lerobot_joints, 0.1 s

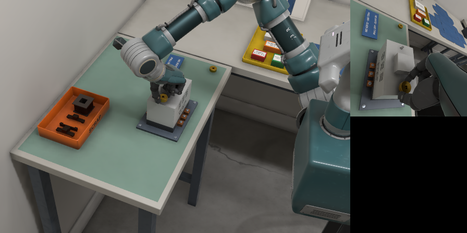R joints 137 19 -142 96 129 -99 169, 470 -170 124, 0 0 -100, -56 -83 0, 11, tips 17 27 125, 16 62 126, 6 45 62, -10 43 55, -22 42 51. Torso joints 528. Base. Camera 294 740 977, 11 -70 -71, -97 -22 7
{"j1.pos": 137.2, "j2.pos": 19.0, "j3.pos": -142.1, "j4.pos": 96.2, "j5.pos": 129.2, "j6.pos": -98.6, "j7.pos": 169.4, "grip.pos": 12, "thumb_x.pos": 16.7, "thumb_y.pos": 27.3, "thumb_z.pos": 124.8, "index_x.pos": 15.6, "index_y.pos": 62.1, "index_z.pos": 125.5, "middle_x.pos": 6.4, "middle_y.pos": 44.9, "middle_z.pos": 62.3, "ring_x.pos": -10.0, "ring_y.pos": 43.3, "ring_z.pos": 55.5, "little_x.pos": -21.8, "little_y.pos": 41.6, "little_z.pos": 51.1, "t1.pos": 527.8, "forward.pos": 0.0, "left.pos": 0.0, "turn_left.pos": 0.0}

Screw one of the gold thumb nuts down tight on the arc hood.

{"j1.pos": 139.8, "j2.pos": 21.9, "j3.pos": -139.2, "j4.pos": 105.3, "j5.pos": 116.4, "j6.pos": -94.4, "j7.pos": 155.4, "grip.pos": 13, "thumb_x.pos": 16.4, "thumb_y.pos": 26.6, "thumb_z.pos": 124.9, "index_x.pos": 15.6, "index_y.pos": 63.5, "index_z.pos": 125.5, "middle_x.pos": 6.4, "middle_y.pos": 45.0, "middle_z.pos": 62.3, "ring_x.pos": -10.2, "ring_y.pos": 43.6, "ring_z.pos": 55.3, "little_x.pos": -21.4, "little_y.pos": 41.5, "little_z.pos": 51.1, "t1.pos": 527.8, "forward.pos": 0.0, "left.pos": 0.0, "turn_left.pos": 0.0}
